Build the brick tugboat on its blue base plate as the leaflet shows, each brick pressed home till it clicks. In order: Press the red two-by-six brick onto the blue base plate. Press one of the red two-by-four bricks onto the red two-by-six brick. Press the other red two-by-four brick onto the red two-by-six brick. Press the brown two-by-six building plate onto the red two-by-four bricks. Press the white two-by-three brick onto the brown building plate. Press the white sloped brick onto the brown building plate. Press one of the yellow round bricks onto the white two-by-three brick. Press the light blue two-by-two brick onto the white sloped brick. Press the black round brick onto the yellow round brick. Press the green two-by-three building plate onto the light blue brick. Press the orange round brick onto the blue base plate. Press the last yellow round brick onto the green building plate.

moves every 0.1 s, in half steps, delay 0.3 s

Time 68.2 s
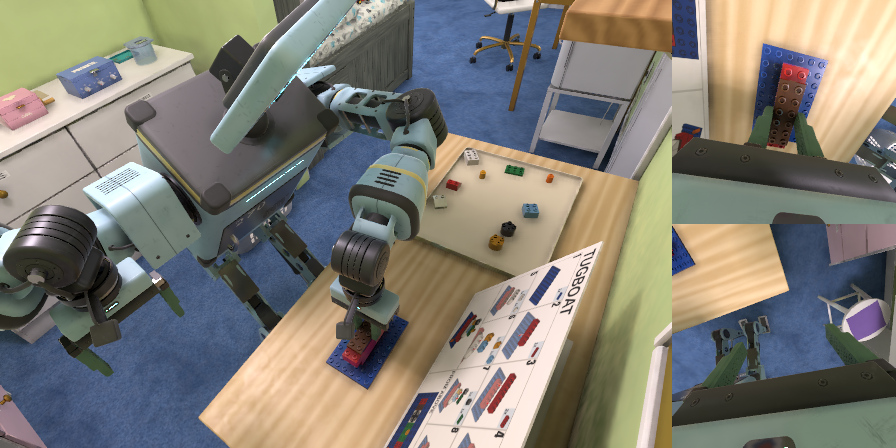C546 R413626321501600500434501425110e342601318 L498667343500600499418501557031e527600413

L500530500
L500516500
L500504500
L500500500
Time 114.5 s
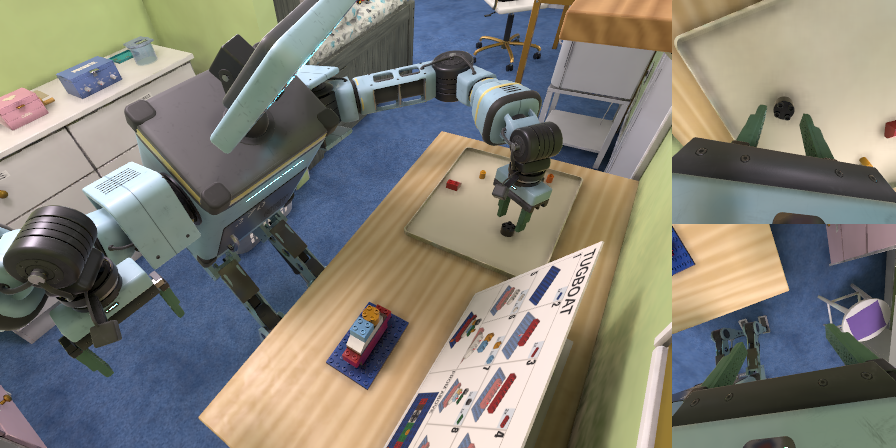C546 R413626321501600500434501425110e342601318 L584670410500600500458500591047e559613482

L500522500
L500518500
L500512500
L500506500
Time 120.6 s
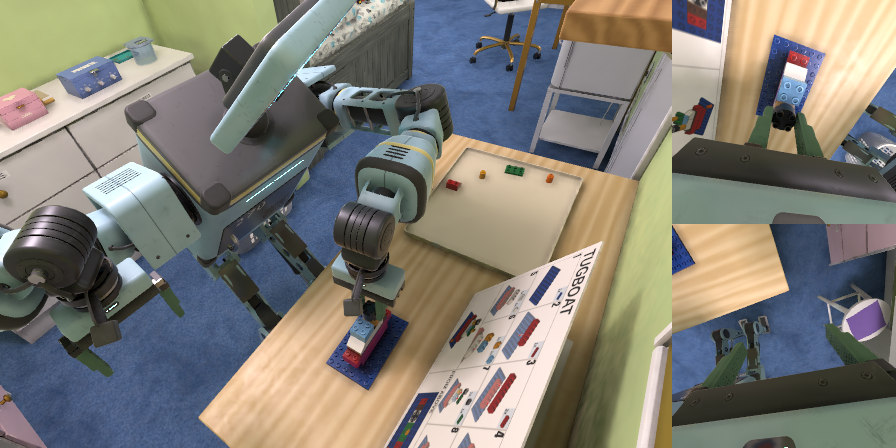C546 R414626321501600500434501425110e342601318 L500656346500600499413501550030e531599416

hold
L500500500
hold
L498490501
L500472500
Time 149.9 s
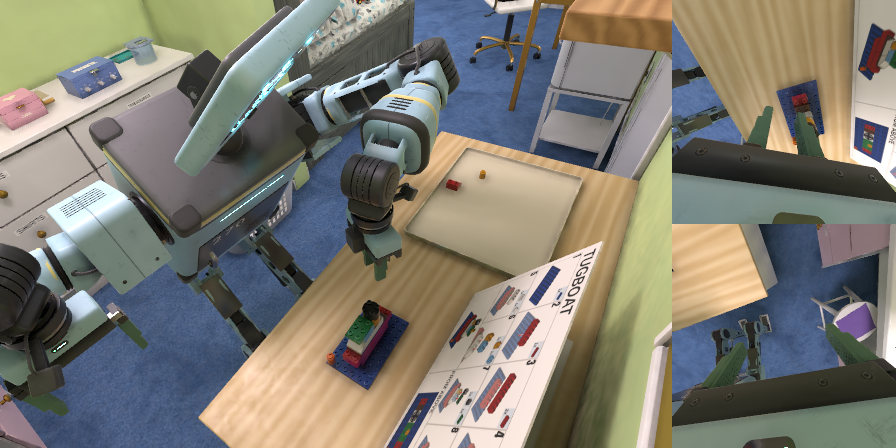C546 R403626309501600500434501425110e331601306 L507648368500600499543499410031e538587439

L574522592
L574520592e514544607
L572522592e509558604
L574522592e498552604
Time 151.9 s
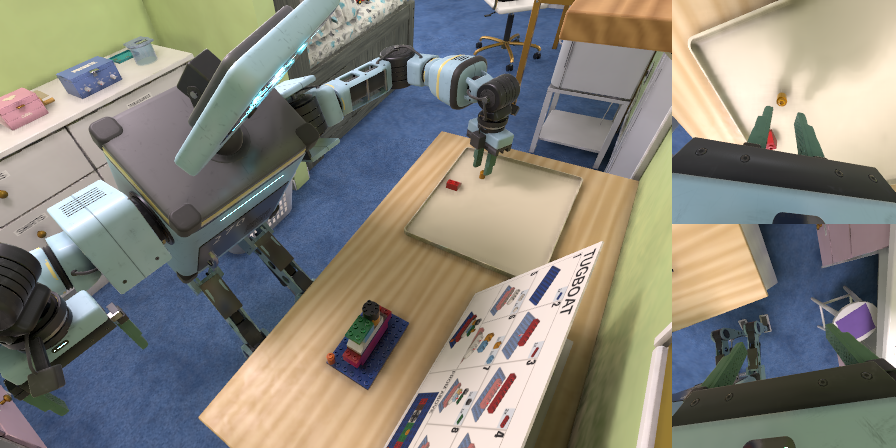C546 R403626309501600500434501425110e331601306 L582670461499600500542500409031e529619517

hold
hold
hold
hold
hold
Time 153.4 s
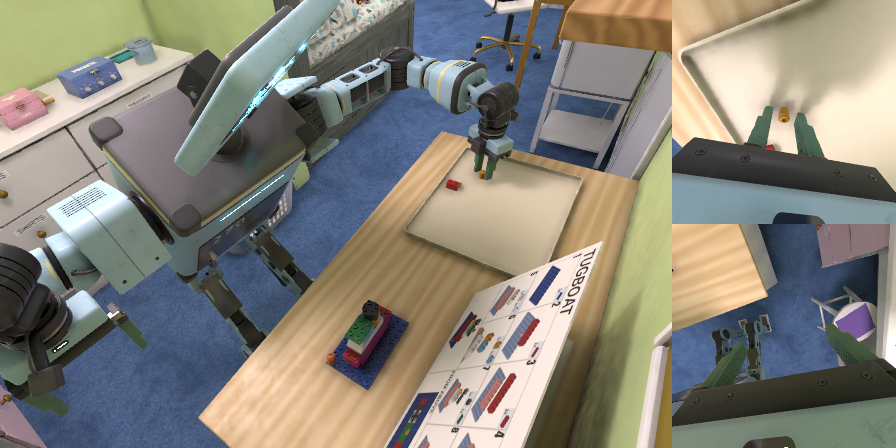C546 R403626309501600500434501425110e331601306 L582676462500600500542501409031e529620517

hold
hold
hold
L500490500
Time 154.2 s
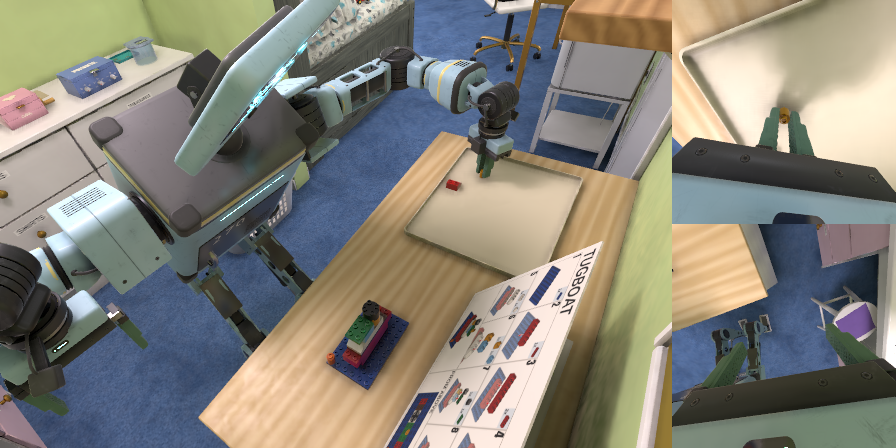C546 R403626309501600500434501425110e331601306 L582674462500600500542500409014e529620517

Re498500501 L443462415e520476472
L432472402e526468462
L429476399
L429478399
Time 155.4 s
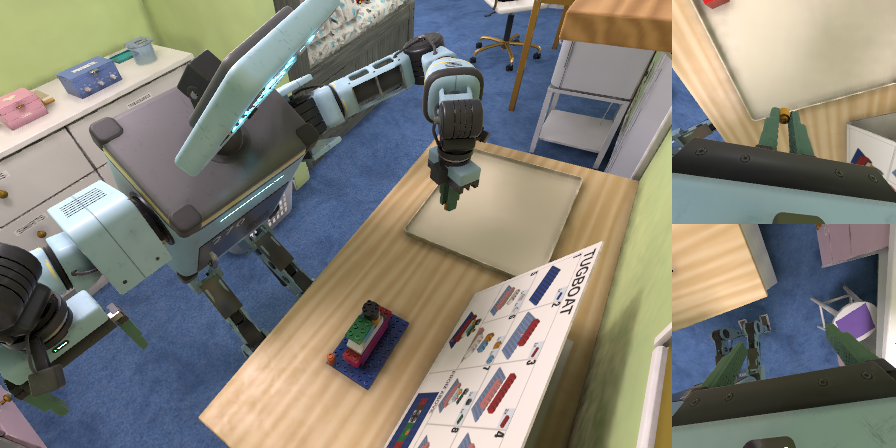C546 R403626309501600500434500425110e331600306 L543653405500600500542500409014e545601482

L432478400
L431482398500500500500
L431484398
L429486399
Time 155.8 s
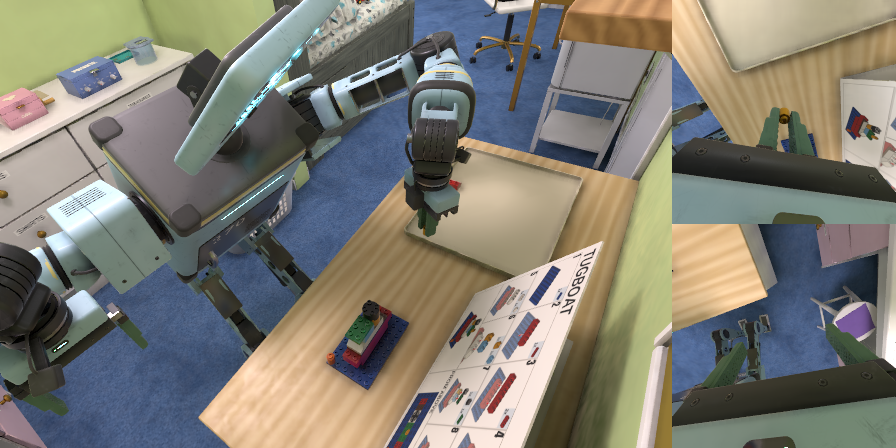C546 R403626309501600500434500425110e331600306 L528648382500600500542500409014e544593458

L429490399
L432492400e449488397
L435496403e443490403
L442500414498498501500
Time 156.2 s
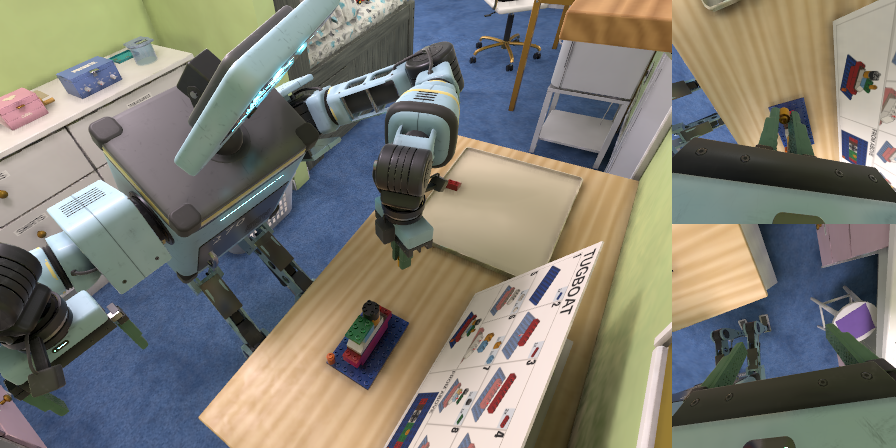C546 R403626309501600500434500425110e331600306 L512644360500600501542500409014e537589432

L451506428
L466510448
L479512469
L491514484
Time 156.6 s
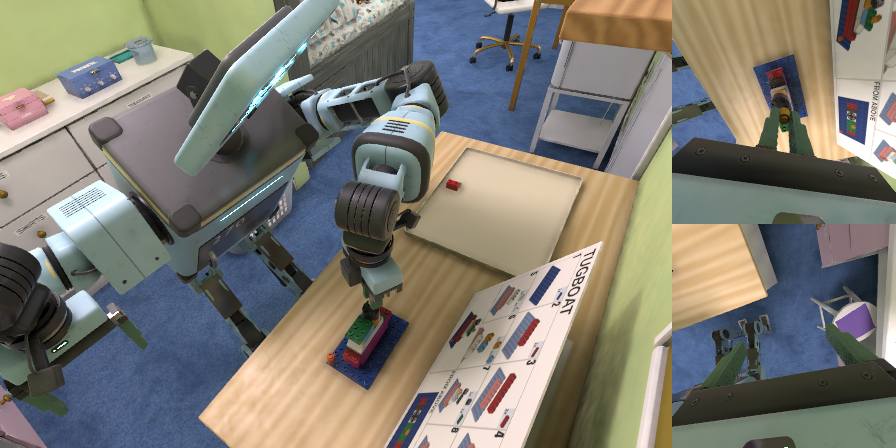C546 R403626309501600500434500425110e331600306 L499644341500600501543501410014e525589413

L498512494
L502508499
hold
hold
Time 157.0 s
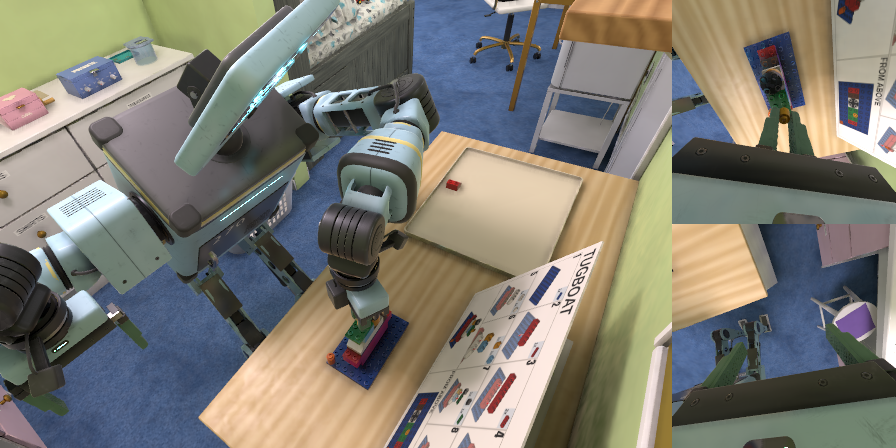C546 R403626309501600500434501425110e331601306 L496647336500600500543500410014e522591409

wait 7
L500506500
L500514500
L500522500
L500522500
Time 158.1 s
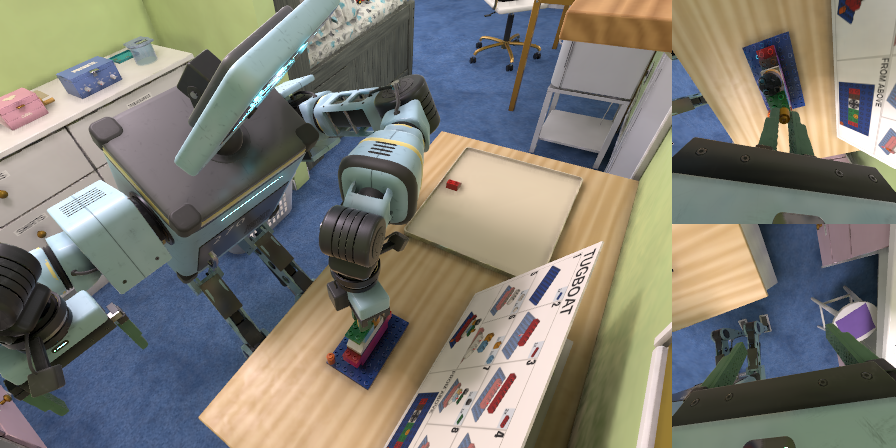C546 R403626309501600500434501425110e331601306 L496648336500600500543500410014e522591409

L499516498
L499508498
L500504500
L503502501
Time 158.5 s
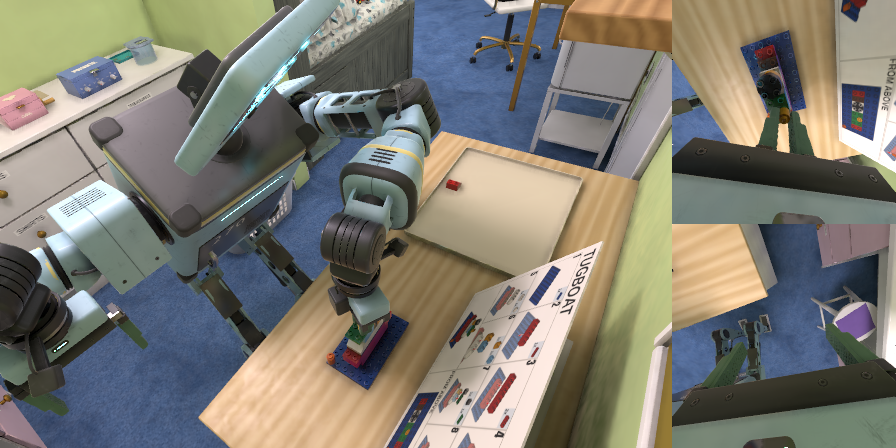C546 R403626309501600500434501425110e331601306 L496652336500600500543500410014e523593408

L503502503
L501502504
L499502503
L496502501
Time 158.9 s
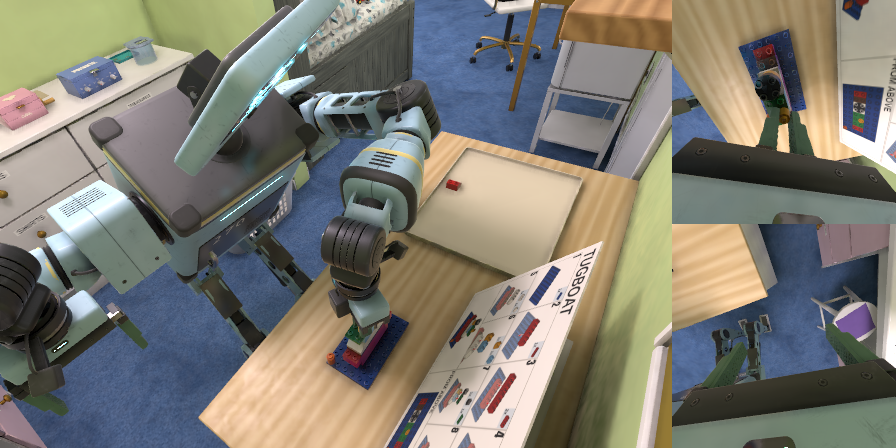C546 R403626309501600500434501425110e331601306 L496653336500600500543500410014e523593409

L496502499
L497502497
hold
L502502499
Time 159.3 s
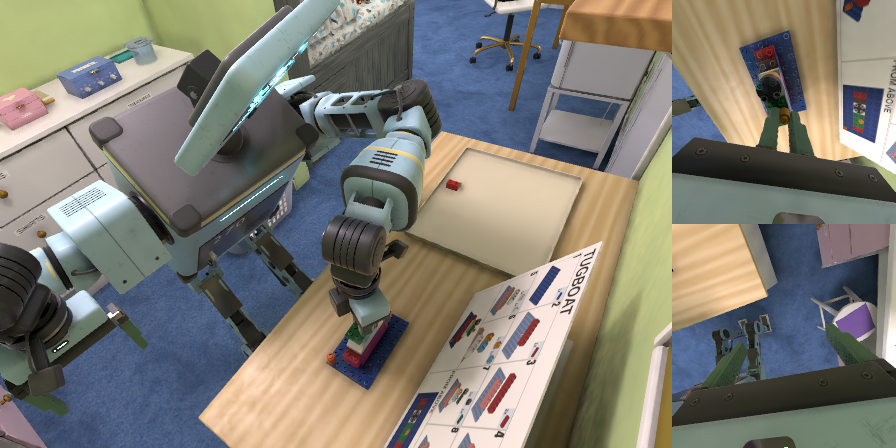C546 R403626309501600500434501425110e331601306 L496653337500600500543500410014e523593409

L503506501
L503512501
hold
hold
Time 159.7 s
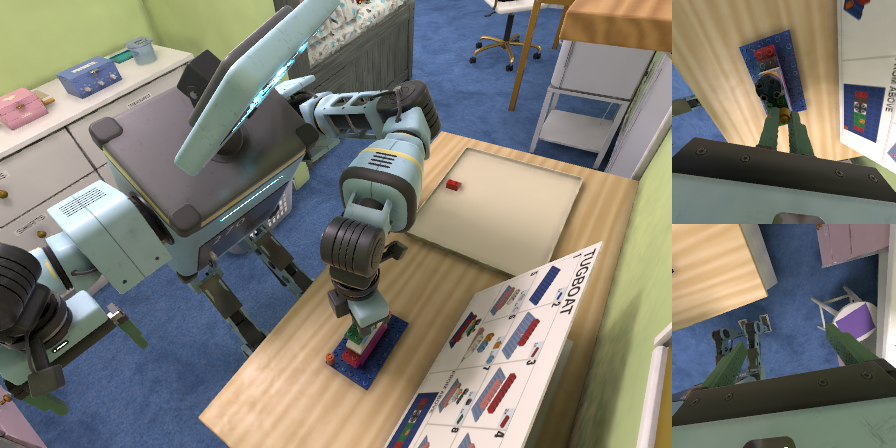C546 R403626309501600500434501425110e331601306 L496653336500600500543500410014e523593408

L502504499
L502500499
hold
hold
hold
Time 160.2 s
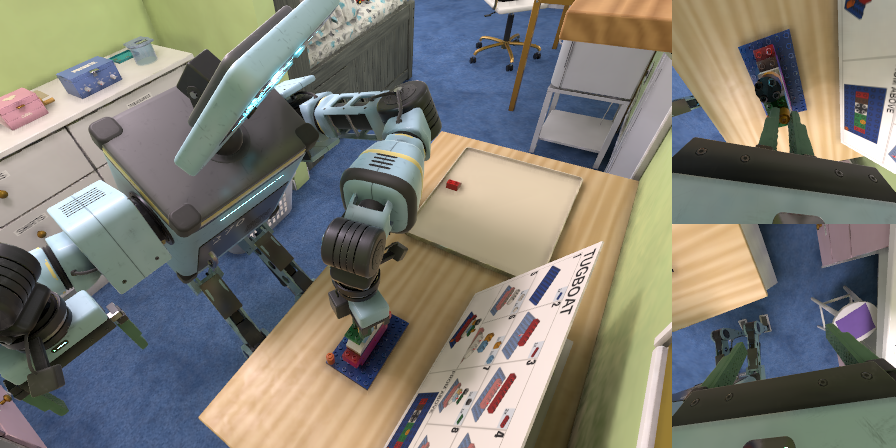C546 R403626309501600500434501425110e331601306 L496654336500600500543500410014e523594408

L500500500500500500540
L500500500500500500540
L500500500500500500540
L500500500500500500527
hold
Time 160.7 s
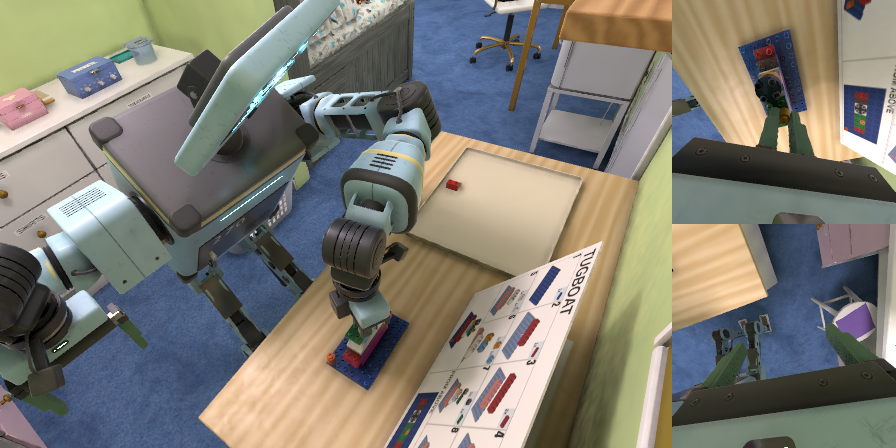C546 R403626309501600500434501425110e331601306 L496654336500600500543500410025e523594408

hold
L500490500
L500470500
L497450509
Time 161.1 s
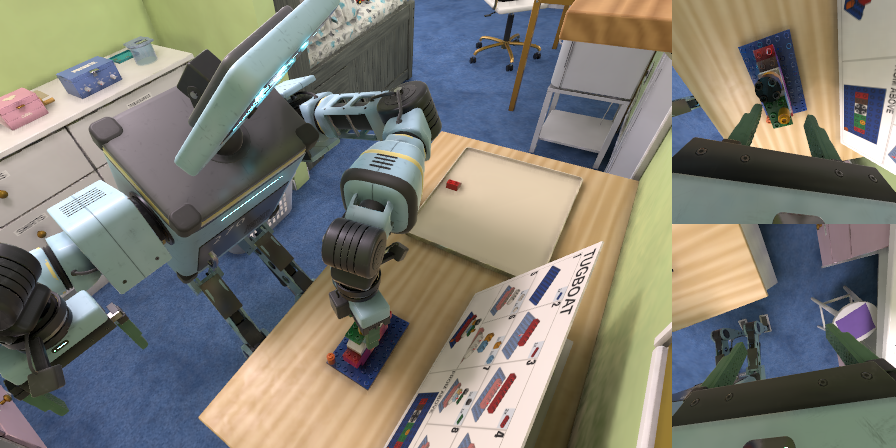C546 R403626309501600500434501425110e331601306 L496654336500600500543500410059e523594408

L490436526
L482436548
L475444565
L474458569
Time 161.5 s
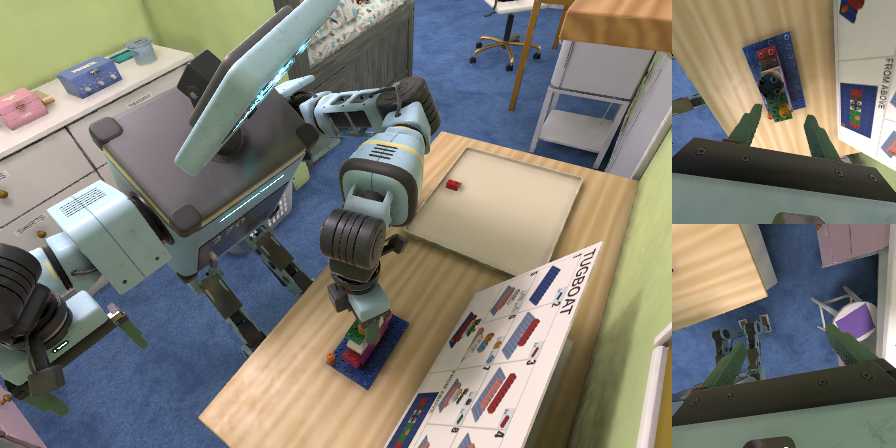C546 R403626308501600500434501425110e331601306 L495646338500600500543500410059e523589411

L477468560
L483478545
L488488529
L492494515
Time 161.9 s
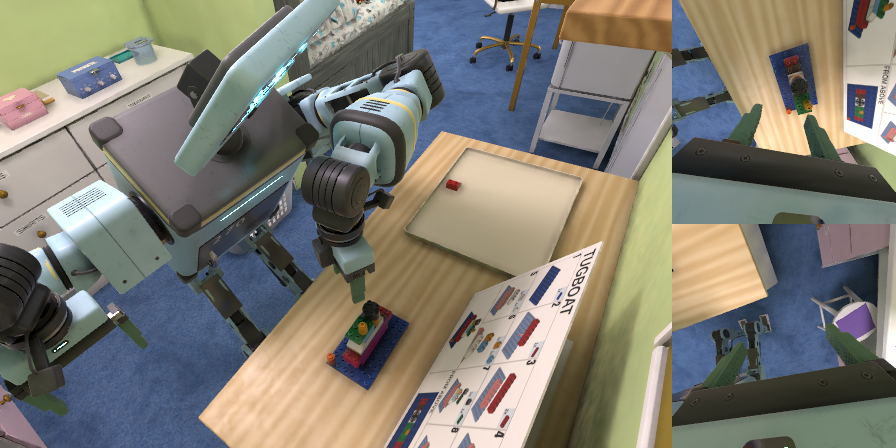C546 R403626309501600500434501425110e331601306 L490634351500600499543499410059e526581421

L497498505
hold
hold
L500500500
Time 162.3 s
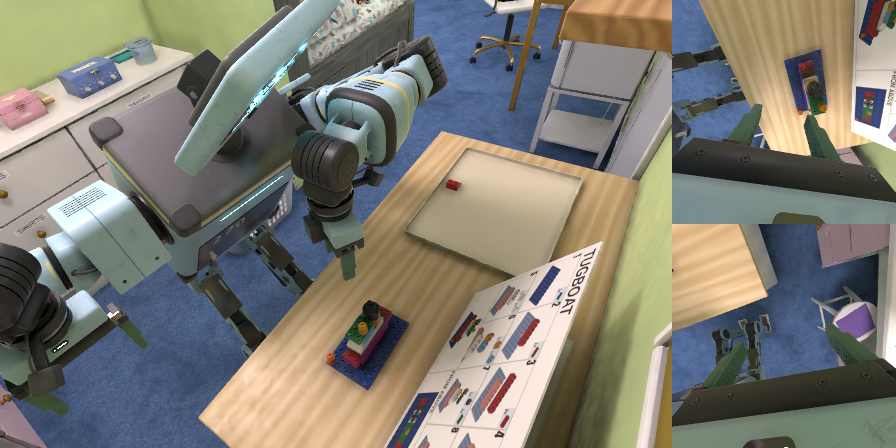C546 R403626309501600500434501425110e331601306 L488632357500600499543500410059e527580424

hold
hold
hold
hold
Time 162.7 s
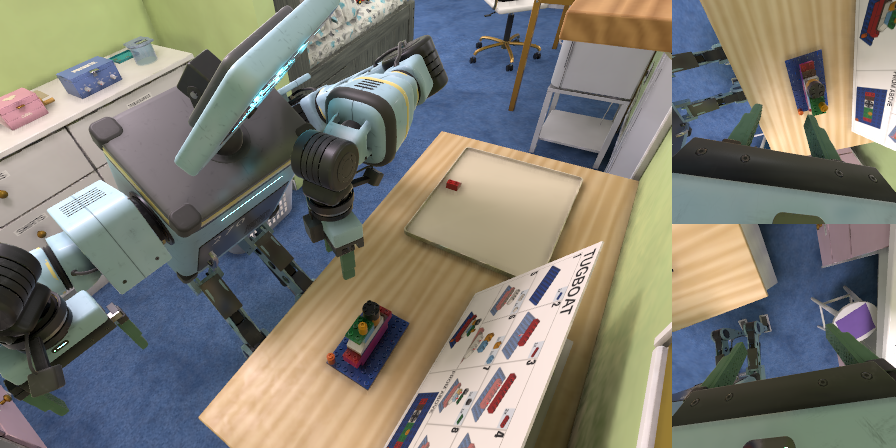C546 R403626309501600500434501425110e331601306 L488632357500600500543500410059e527580424

hold
hold
hold
hold
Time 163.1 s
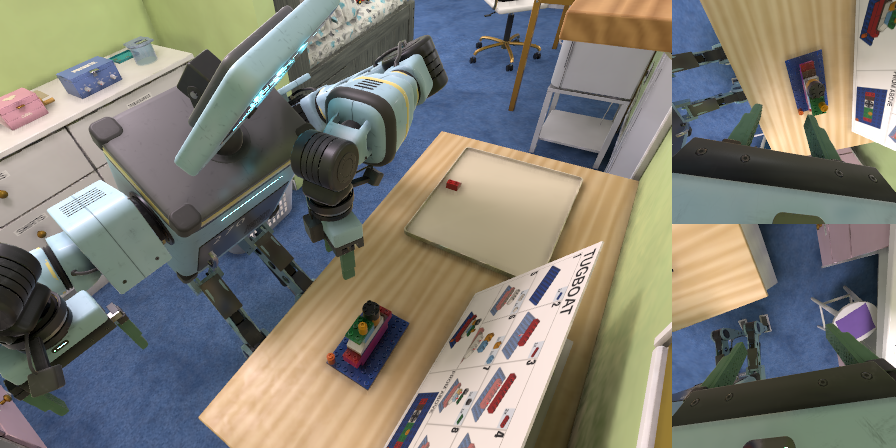C546 R403626309501600500434501425110e331601306 L488632357500600500543500410059e527580424

done
